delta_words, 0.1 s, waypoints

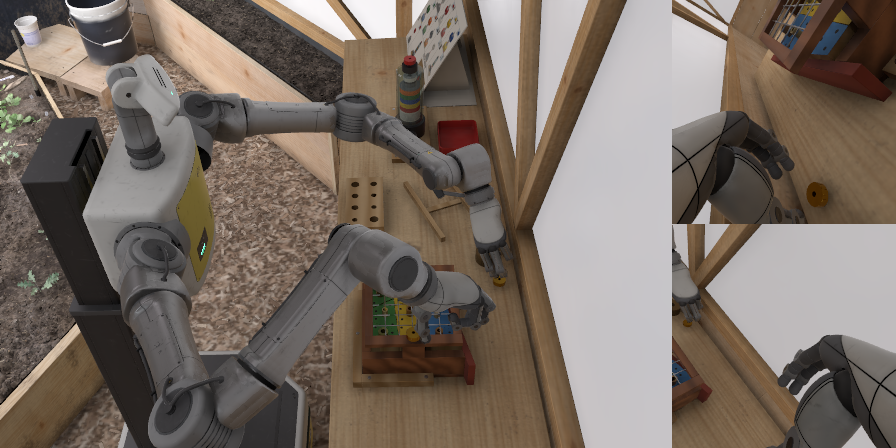R 115 926 731, 0 100 0, 95 0 32, 66, tips 12 10 134, 25 92 135, 7 92 135, -11 43 71. L 275 1198 1120, 37 93 -1, 2 0 100, 41, tips 14 -22 134, 26 -79 136, 7 -79 136, -11 -44 71. Base. Camera 1268, -5 69 73, 100 7 0

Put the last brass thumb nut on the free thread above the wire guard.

R near 1 tipaway 0 open 1t500499500i501499500m500500500r500500500 L right 2 down 7 away 1 tipaway 0 open 1t500500500i500500500m500500500r500500499 B500500500
